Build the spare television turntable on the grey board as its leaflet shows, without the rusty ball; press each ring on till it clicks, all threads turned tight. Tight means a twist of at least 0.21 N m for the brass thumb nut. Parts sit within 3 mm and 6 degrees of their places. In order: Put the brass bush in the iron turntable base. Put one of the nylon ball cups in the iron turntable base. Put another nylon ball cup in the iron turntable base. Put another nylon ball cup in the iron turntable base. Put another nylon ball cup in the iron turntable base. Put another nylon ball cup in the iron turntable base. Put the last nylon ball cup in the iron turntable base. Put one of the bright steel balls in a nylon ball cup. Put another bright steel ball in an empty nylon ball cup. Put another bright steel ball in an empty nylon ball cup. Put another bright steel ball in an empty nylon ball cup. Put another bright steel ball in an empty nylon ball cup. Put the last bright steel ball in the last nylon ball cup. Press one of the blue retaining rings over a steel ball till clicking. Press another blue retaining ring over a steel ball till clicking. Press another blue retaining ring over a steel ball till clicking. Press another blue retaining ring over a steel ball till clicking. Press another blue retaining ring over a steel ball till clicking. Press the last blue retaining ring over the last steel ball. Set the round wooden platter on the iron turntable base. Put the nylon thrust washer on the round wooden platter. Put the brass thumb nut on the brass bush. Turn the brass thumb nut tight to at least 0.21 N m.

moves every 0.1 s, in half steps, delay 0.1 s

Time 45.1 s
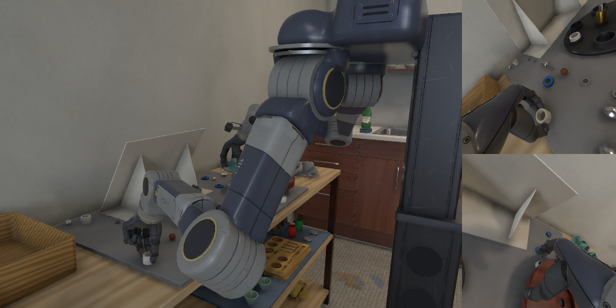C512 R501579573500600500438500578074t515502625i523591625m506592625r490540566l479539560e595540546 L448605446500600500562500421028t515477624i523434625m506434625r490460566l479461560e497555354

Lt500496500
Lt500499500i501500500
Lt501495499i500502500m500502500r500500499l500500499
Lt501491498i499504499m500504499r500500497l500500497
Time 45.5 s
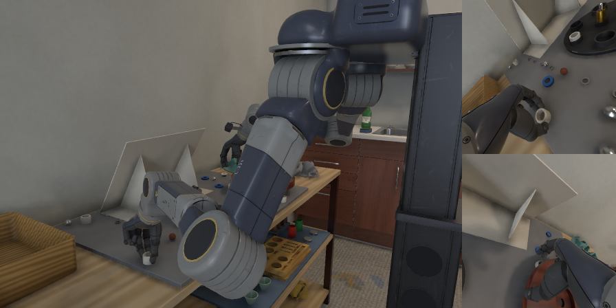C512 R501579573500600500438500578074t515502625i523591625m506592625r490540566l479539560e595540546 L448605446499600500562500421027t515475625i524433625m506434625r490460566l479461560e497556354

L502496499t501490497i499505498m500505498l501500497
L504476502t501489497i499507498m500506498r500500497
L511454512r500500497l501499497
L532452543
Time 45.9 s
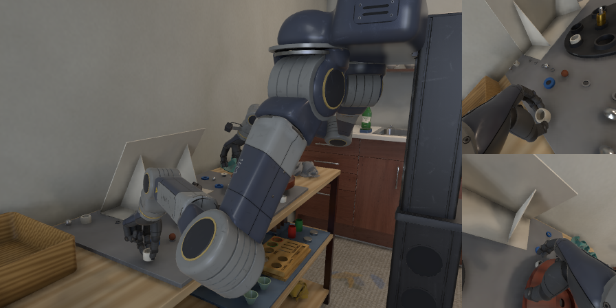C512 R501579573500600500438500578074t515502625i523591625m506592625r490540566l479539560e595540546 L448602446499600500562500421024t515473624i524434625m506435625r490460562l479461556e496555354

L555462577r500500497l500500498e469514556
L568478594r500499497l500500498e468520574
L570490597e472522583
L570496597502500499500e477520590
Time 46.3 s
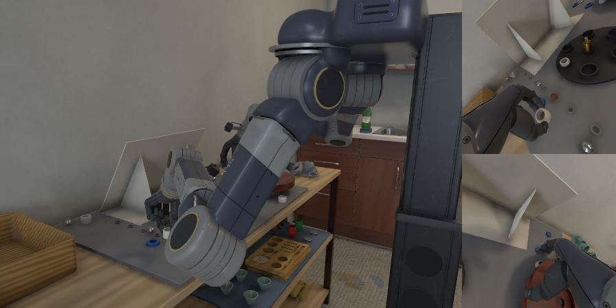C512 R501579573500600500438500578074t515502625i523591625m506592625r490540566l479539560e595540546 L462595466500600500562500421024t515474624i524435625m506435625r490460558l479460553e489559369

L568498594r500499498l500499498e478514591
L563500585e480506587
L558502574e484500579
L547504563r499499499l500499499
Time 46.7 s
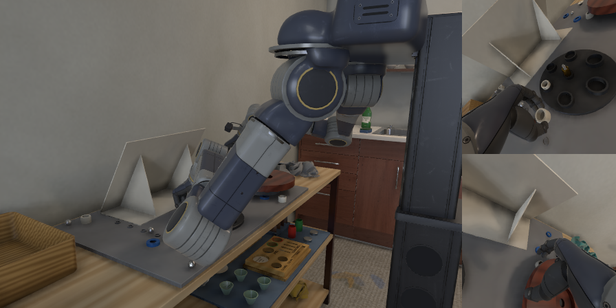C512 R501579573500600500438500578074t515502625i523591625m506592625r490540566l479539560e595540546 L476595485500600500562500422024t515474624i524435625m506435625r490459557l479459551e485561387

L538504551
L526506535
L517506520
L509504508
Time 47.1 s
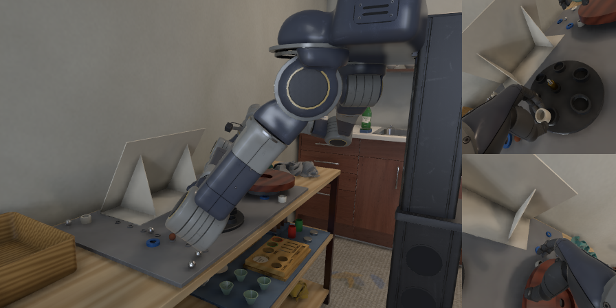C512 R501579573500600500438500578074t515502625i523591625m506592625r490540566l479539560e596540546 L482597494500600500562500421024t515474624i524435625m506435625r490458556l478458551e485561396

L503504500
hold
hold
hold
L500508497
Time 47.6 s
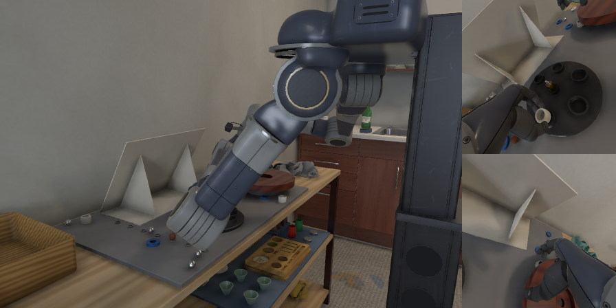C512 R501579573500600500438500578074t515502625i523591625m506592625r490540566l479539560e596540546 L482597495500600500562500421024t515474624i524435625m506435625r490458556l478458551e485561397

L500516497
L500518497
L499516498
L500510497
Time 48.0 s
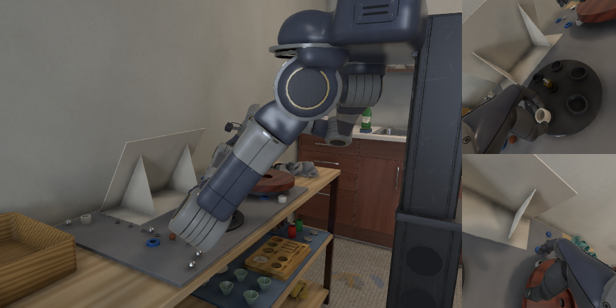C512 R501579573500600500438500578074t515502625i523591625m506592625r490540566l479539560e596540546 L482600495500600500562500421024t515474624i524435625m506435625r490458556l478458551e486562396

hold
hold
R521498514504514502500t500501500i500498501m500498500 Lt500492499i500504499m500504499r500499500
R542498533509528506500t500504500i500495501m500497500r500500499l500500499 L502500499t500497500i500501500m500501500
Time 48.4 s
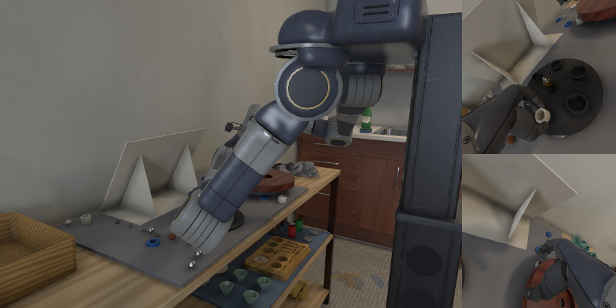C512 R501579574500600500439500579074t515502625i523591625m506592625r490540566l479539560e597541546 L482601495500600501562501421024t515474624i524435625m506435625r490458556l478458551e486562396

R555500544510536507500t500501499i500496500m500497500r499500500l500499500 L502498499t500501500i500499500m500499500r500501500
R561498549513540508500t500502500i500497500m500495500e528514484 L503492498t500502499i500497500m500497500r500501500
R564498552515542506500t500504500i500498500e525510486 L500474497t500503500i500496500m500496500e485488506
R562498553515542504500t500508500i500497500m500497499r500500499l500501499 L496450495t500504500i500496500m500496500
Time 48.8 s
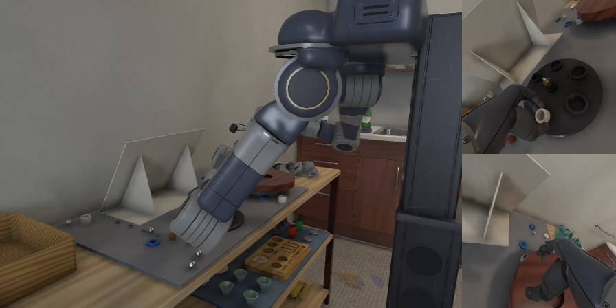C512 R514579585496599510464490593067t515505625i523587626m506587625r490540566l479538560e603544542 L482600495500600500562500421029t515476624i524433625m506433625r490458556l478458551e485561396

R561500552514540502500t500502500m500497500r501500500l500501500 L480424487t500502500i500496500m500495500r500501502l500501502
R561502552514540502500t500504500i500496500m500495500 L460408477t500501500i500497500r500501503l501502505
R561506552516542501500t500504500i500498500m500498500e501508492 L435422463i500498500r500501507l500501504e463468480
R559508549517540500500t500515499i500494500m500494499r500500498l501500498e498504497 L415448453t500501500m500499500l501501506e470472463
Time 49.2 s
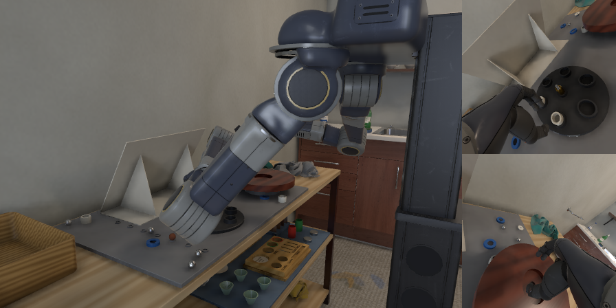C512 R525580596498598519490480598058t515510625i523583626m506583625r490540566l478539560e605547539 L477586492500600500562500421036t515479624i524428625m506428625r490459558l478460553e481557396

R551514542514534499500t499500500i501500500m500499500r499500500l501500500 L402472446499498498500i500499500r500500504e481480452
R541522534512528499500t500509499i500493500m500493500r500500499l500500499 L402488446r500500502l501501503e490486453
R527526522506520498500t500496500i500498500m500499501r500500501l500500501 L409496451500500500500r500500502e493488458
R514524509503510498500i500499500r500500501 L419500455r500500502l500500501
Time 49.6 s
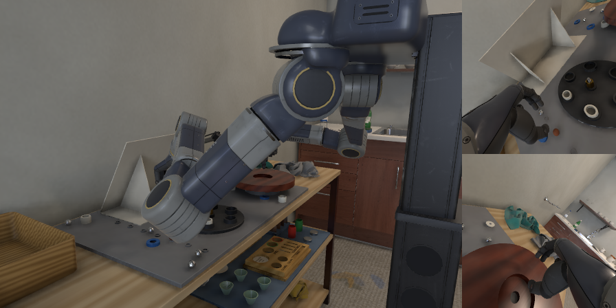C512 R538584607505595530517470594043t515520624i524578626m506577625r490540565l479539559e604549538 L455578481501600500562499422038t515480624i524427625m506427625r490460564l479461559e476552384

R507512502m500502500 L432500463
Rt500498500 L447502469
L463502478
R500500497 L475502484
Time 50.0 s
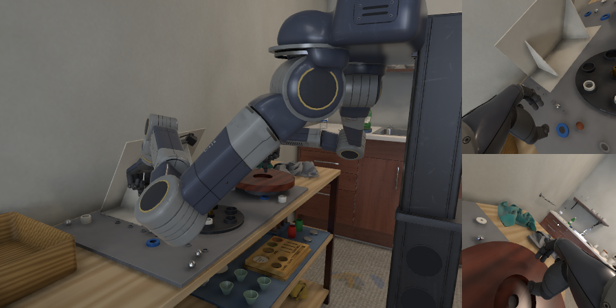C512 R539586608507595530520469593048t515515624i524578626m506578625r490540566l479539560e604549537 L442579474501600500562499422038t515480624i524427625m506427625r490460566l479461560e476551380

L488502491
hold
hold
hold
